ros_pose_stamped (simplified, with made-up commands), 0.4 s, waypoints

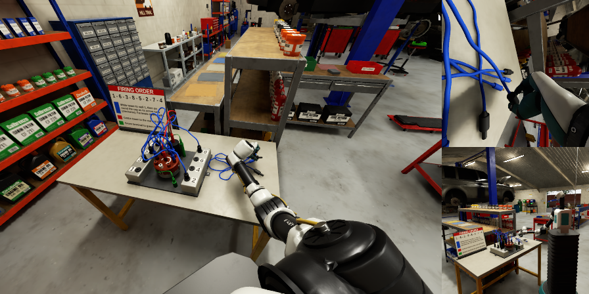R 503 -532 75, -27 -51 -82, 88 -47 0, 6, tips 15 32 124, 15 63 125, 6 45 63, -10 42 56, -22 41 51. Base. Head -30 42. Camera 65 -47 725, 64 -37 -67, -50 -87 0
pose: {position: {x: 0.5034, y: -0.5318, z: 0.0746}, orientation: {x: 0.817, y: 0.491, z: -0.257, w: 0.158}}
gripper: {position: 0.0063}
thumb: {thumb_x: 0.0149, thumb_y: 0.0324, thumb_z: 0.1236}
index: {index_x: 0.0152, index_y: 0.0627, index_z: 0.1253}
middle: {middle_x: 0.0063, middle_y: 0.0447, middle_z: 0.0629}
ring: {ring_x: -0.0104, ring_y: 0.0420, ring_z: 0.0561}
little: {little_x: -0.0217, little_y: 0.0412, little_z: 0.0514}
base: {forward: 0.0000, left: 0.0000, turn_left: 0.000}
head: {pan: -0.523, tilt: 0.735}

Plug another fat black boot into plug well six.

pose: {position: {x: 0.5427, y: -0.4765, z: 0.2101}, orientation: {x: 0.760, y: 0.553, z: -0.277, w: 0.202}}
gripper: {position: 0.0000}
thumb: {thumb_x: 0.0225, thumb_y: 0.0732, thumb_z: 0.1015}
index: {index_x: 0.0244, index_y: 0.0205, index_z: 0.1006}
middle: {middle_x: 0.0063, middle_y: 0.0447, middle_z: 0.0628}
ring: {ring_x: -0.0106, ring_y: 0.0422, ring_z: 0.0557}
little: {little_x: -0.0213, little_y: 0.0412, little_z: 0.0515}
